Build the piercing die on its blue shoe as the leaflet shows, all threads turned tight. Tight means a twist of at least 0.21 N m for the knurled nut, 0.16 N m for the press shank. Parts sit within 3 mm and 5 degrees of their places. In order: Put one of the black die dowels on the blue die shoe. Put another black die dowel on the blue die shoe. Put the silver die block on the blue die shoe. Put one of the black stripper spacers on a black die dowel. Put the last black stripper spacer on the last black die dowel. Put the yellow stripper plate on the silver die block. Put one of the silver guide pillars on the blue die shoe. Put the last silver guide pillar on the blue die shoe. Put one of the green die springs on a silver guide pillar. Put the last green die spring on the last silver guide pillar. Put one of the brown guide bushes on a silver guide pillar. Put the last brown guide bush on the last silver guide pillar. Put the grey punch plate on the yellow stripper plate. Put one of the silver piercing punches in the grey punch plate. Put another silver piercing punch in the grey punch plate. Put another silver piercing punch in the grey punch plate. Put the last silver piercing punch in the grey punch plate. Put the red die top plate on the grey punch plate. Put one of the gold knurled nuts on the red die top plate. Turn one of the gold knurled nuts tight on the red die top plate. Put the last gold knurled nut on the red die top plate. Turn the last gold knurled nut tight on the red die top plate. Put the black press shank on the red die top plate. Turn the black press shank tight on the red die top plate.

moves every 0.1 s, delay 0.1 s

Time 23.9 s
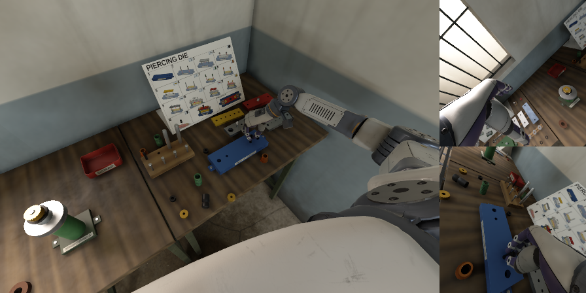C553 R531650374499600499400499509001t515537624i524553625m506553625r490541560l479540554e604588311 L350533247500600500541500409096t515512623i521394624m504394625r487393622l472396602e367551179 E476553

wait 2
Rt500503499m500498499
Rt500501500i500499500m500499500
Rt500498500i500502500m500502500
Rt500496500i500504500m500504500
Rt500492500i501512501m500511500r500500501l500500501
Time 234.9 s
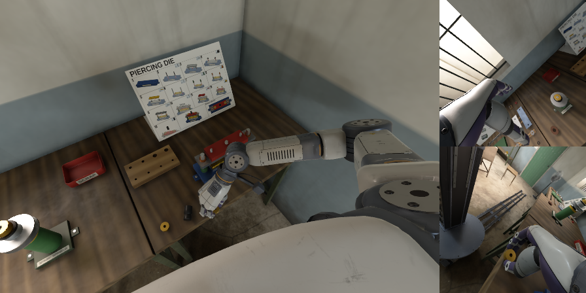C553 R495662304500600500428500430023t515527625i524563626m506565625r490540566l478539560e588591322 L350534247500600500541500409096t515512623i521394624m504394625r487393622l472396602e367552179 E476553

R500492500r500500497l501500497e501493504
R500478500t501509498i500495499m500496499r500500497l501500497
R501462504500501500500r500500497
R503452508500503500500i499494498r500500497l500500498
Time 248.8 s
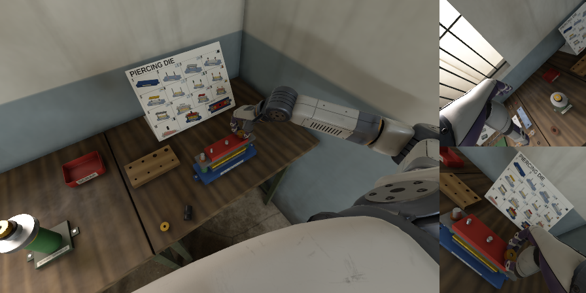C553 R518631363498600501440498580019t514528624i524561625m506564625r490540559l479540554e609584308 L350534247500600500541500409096t515512623i521394624m504394625r487393622l472396602e367552179 E476553

R501499500500549501500l500501498
R501499500499541500500t501512497r500501499l500501498
R500500500499528500500e474518509
R501500499499515499500t500507498i499495498m500495498r499501499
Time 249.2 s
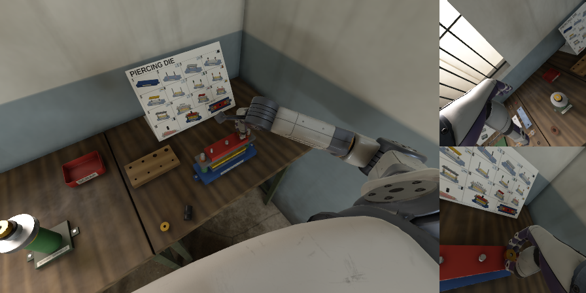C553 R518631363497600502499498600019t515528624i524561625m506564625r490541557l478542552e598597310 L350534247500600500541500409096t515512623i521394624m504394625r487393622l472396602e368552179 E476553

R501499499r499501499
Rt500508498r500501499
R500499499500499500500t500511498m500494498r500501499
Rt501512497i498494498
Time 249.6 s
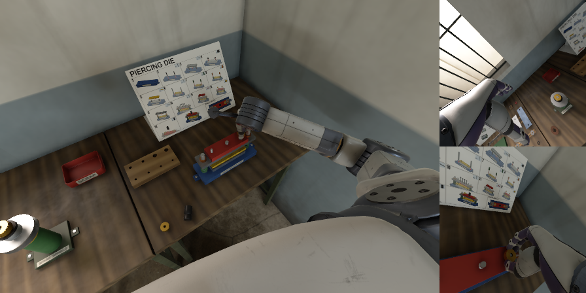C553 R518631363498600502512498599020t515528624i524561625m507563625r490542556l478542551e594599311 L350534247500600500541500409096t515512623i521394624m504394625r487393622l472396602e367552179 E476553

Rt501513497m499493497
Ri498493498
R501500499500499500500t500509498i499495499m499494498
R501499499500496500500t500503499i500498499m500498499
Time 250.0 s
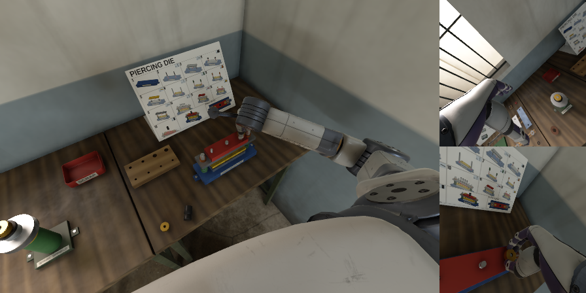C553 R518631363498600502512498599019t515528624i524562625m506564625r490543556l478542551e594599311 L350534247500600500541500409096t515512623i521394624m504394625r487393622l472396602e368552179 E476553

R501499499500491500500t500499500i500501500m501501500
R501498500500482500500t500497500i500503500m501503500
R501498500500473500500t500495500i500504500m501505500
R500498499501462499500m500504500
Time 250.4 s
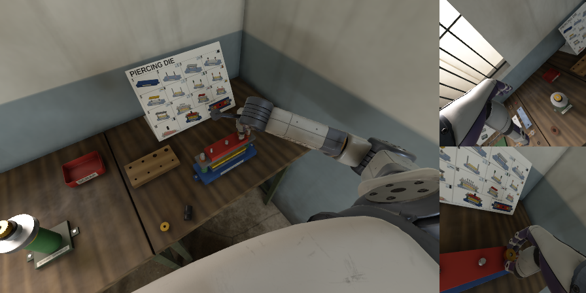C553 R518631363498600502501498600024t515526624i524564626m507565625r490543556l478542551e597597311 L350534247500600500541500409096t515512623i521394624m504394625r487393622l472396602e368552179 E476553

R500499499501455499500t500499500i500503500m500503500r500500501
R500499500501451500500i500503500r500499502l500499501
R500500500500451500500
R500499500501452500500r500498506l501498505
